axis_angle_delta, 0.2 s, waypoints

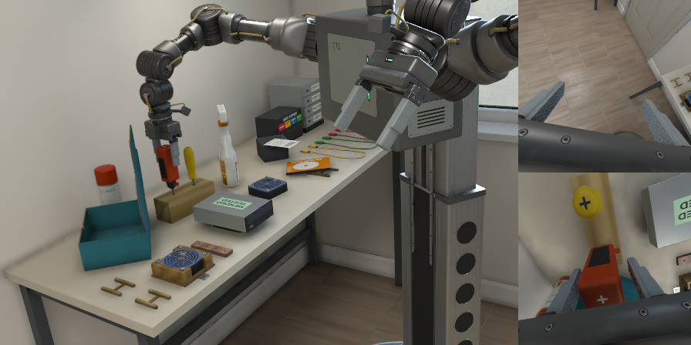R 505 -471 964, 0 0 -100, -47 88 0, 64. L 373 458 1256, 64 3 -76, 2 -100 -2, 110. Base. Camera 790 1183 1520, -30 -88 -35, -93 36 -10

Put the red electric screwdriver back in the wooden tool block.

right position: -0.9 0.4 9.0; rotation: 0.07 -0.01 -1.00 0.5
left position: -0.1 0.1 0.0
base: 0.0 0.0 0.0
